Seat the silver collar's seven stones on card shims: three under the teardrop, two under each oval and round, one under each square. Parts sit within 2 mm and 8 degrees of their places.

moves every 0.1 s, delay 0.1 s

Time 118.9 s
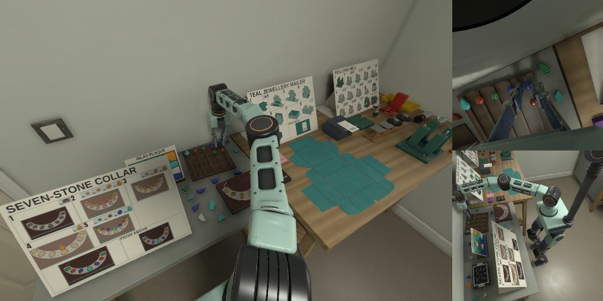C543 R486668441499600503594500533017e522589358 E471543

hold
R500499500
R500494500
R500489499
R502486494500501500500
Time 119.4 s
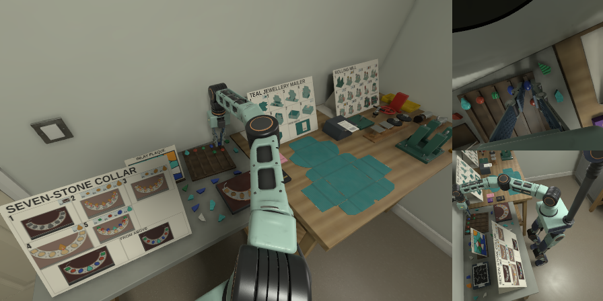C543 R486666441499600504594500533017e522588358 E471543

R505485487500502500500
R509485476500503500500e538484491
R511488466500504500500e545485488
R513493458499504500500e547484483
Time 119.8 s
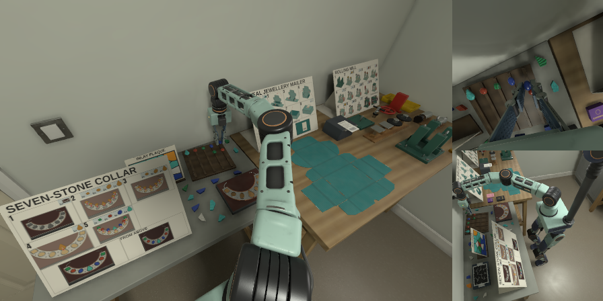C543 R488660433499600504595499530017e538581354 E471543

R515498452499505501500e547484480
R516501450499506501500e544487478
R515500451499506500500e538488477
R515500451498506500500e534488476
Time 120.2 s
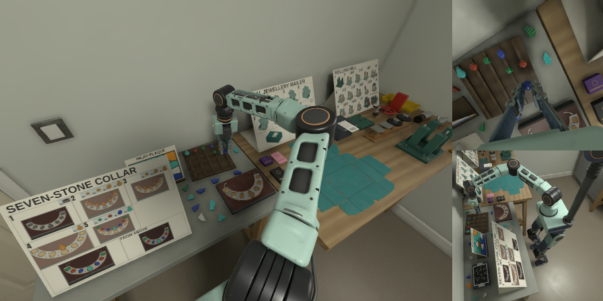C543 R496659409500600505598499521017e558574344 E471543

R515501451498505500500e531487475
R515501451499505500500e530490474
R515500450499506500500e529490472
R515500451498506500500e525488472
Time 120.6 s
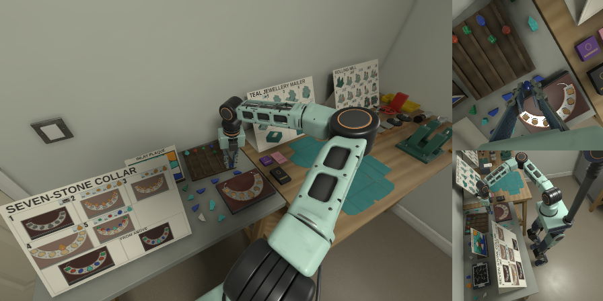C543 R502659390500600505599499514017e571568332 E471543

R515501452498506500500e523487471
R514502456499505500500e520491473
R511503463499504500500e516495478
R509505471498503500500
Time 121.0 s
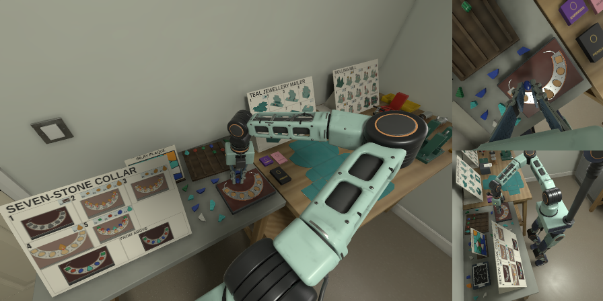C543 R508659370500600505600500506017e580564320 E471543

R507506479499503500500
R504505486
R502504492
R501503497499500500500
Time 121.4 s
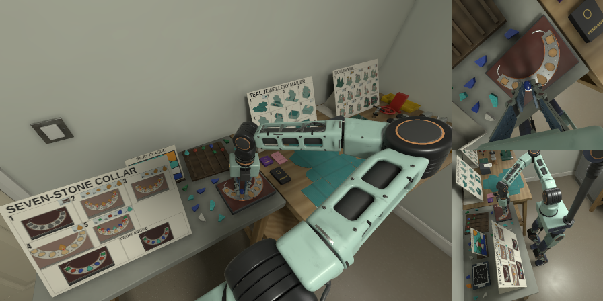C543 R510661361500600504600500502017e583563316 E471543

R501502499
R500501500
hold
hold
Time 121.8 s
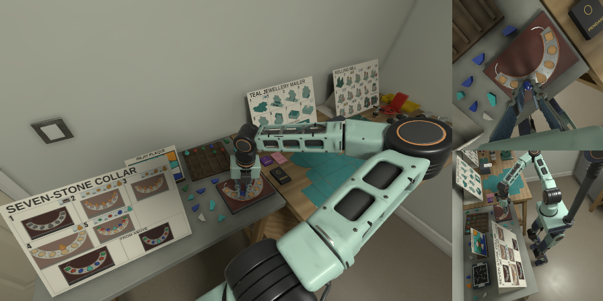C543 R511662360500600504600500502017e583563316 E471543

hold
R500502500
R500505500
R500505500
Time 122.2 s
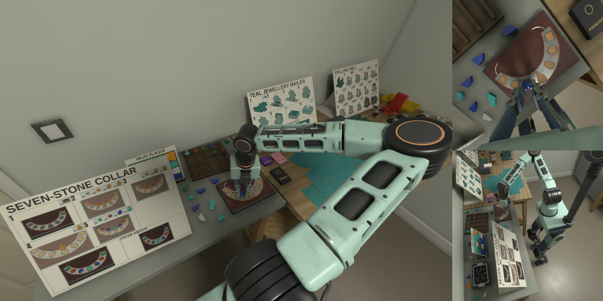C543 R511663360500600504600500502017e583564316 E471543

R500503500500499500505
hold
R500500500
hold
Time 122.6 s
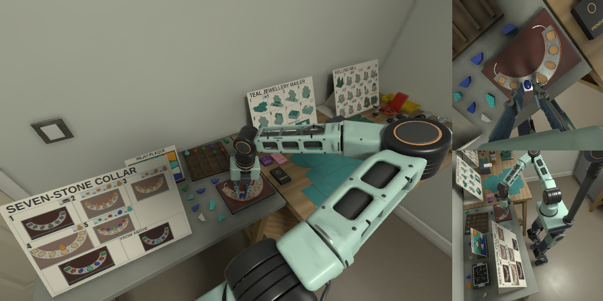C543 R511664360500600504600500503022e583564317 E471543

R500499500
R500495500e502501498
R500492501
R498492506500499500500
R494492513500498500503
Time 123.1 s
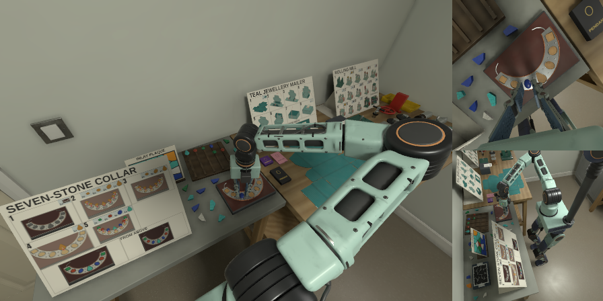C543 R510661362500600504600500504022e583563317 E471543

R489493523500496500500
R485494532500495500500e485506523
R481497541500493500500e481511529
R480499545500492500500e476513532
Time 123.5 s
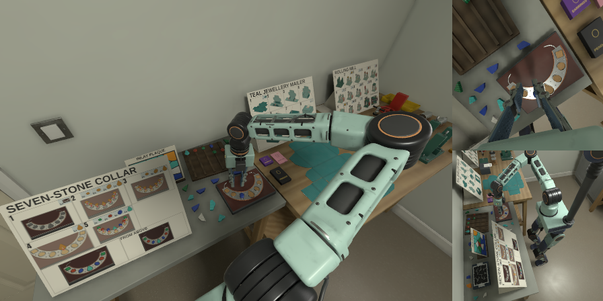C543 R504659375500600503599500512025e576566326 E471543

R478500547500492500500e473512532
R478500548501492500500e471511530
R478500548501491500500e469512528
R479500547501492500500e468513526
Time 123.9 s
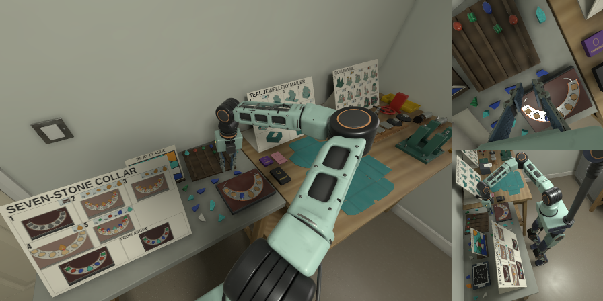C543 R495659396499600502597500524025e563571340 E471543

R479500547501492500500e466512524
R479499547501492500500e464512522
R479500547501492500500e459513522
R479500546502492500500e458513519
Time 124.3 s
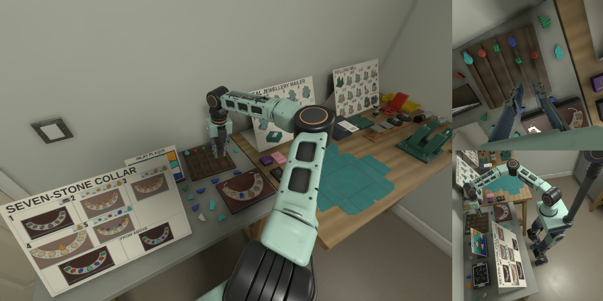C543 R484659419499600501593501538025e545577351 E471543

R481502541502493500500e458512516
R484505536502494500500e460514513
R488507528502495500500
R491508522502496500500
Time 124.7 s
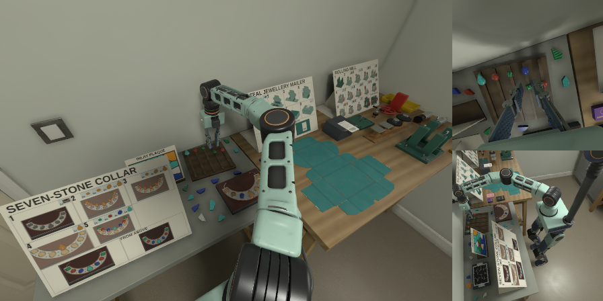C543 R478661432498600502589501545025e527584357 E471543

R495506515
R497506509501499500500
R499505504
R499503501
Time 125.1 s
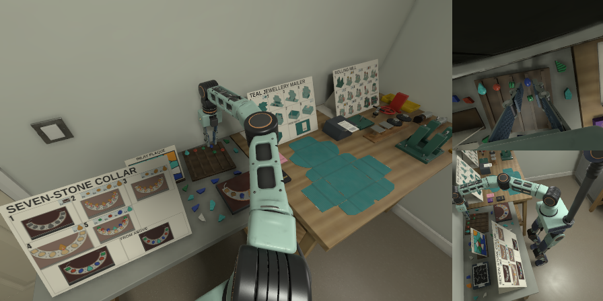C543 R476663437498600502588501547025e520587358 E471543

hold
hold
R501506501500501500500
R500511501500502500500
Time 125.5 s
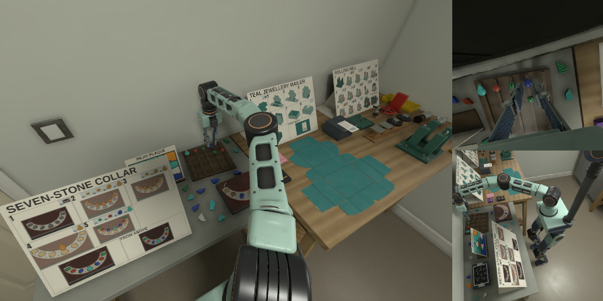C543 R476664437498600503588500547025e520587358 E471543

R500511500500502500500
R500507500
R501504500
hold
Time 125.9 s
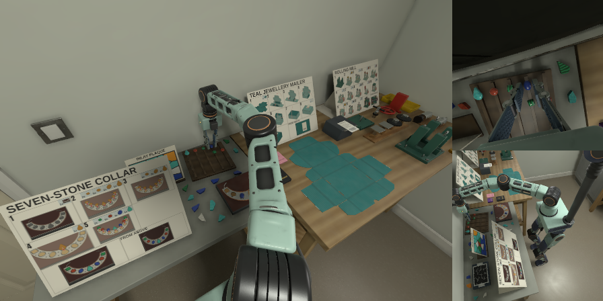C543 R476668437498600503589500545025e520589358 E471543

R500500500
R500500500500500500491
hold
hold
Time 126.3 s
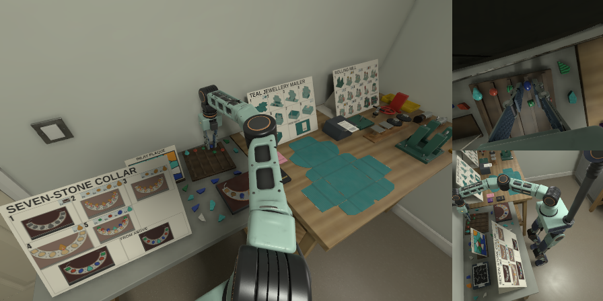C543 R476668437498600503589500545017e520589358 E471543

hold
R500500500500500500497
hold
R500499500500500500496
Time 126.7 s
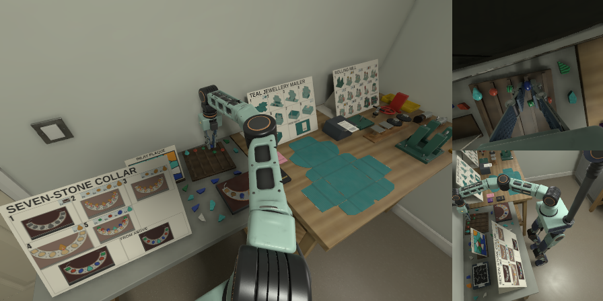C543 R476668437498600503589500545017e520589358 E471543

R500494500500500500509
R500489499
R504486494500499500500
R509484488500498500500
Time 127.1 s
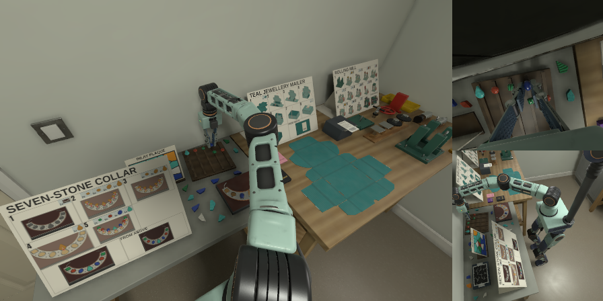C543 R477663435499600503589500546017e523586358 E471543

R516485480500496500500e535487493
R521489472500494500500e545490489
R527494464499492500500
R531498459499491500500
